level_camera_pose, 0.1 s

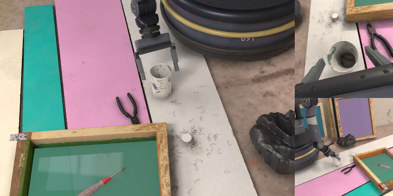R -29 1004 976, 19 77 -61, -95 -1 -30, 105. Camera 1116, -5 76 65, 100 7 0
R493751494519577439405499470105

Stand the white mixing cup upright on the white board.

R492739498519577439405500470110
